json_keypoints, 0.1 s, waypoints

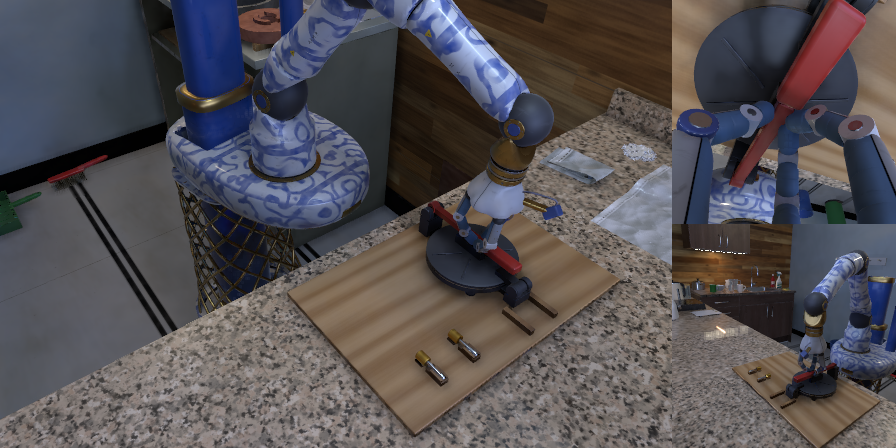R 536 20 924, -11 0 -99, -25 -97 3, 7, tips 0 -17 144, 6 7 141, -5 7 141. Base. Camera 842 -675 1583, -51 55 -66, 73 68 1
{"arm": {"points": [549.3, 19.7, 1043.3, 539.3, 33.3, 923.7, 532.4, 7.0, 924.4], "thumb": [0.0, -17.2, 144.4], "index": [6.0, 6.8, 141.0], "middle": [-4.7, 7.2, 140.9]}, "base": [0.0, 0.0, 0.000]}

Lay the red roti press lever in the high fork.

{"arm": {"points": [549.3, 19.2, 1036.5, 538.9, 31.1, 916.9, 533.0, 8.4, 917.5], "thumb": [0.0, 4.4, 132.8], "index": [-10.8, -6.4, 127.5], "middle": [10.9, -6.4, 127.8]}, "base": [0.3, 0.3, 0.000]}
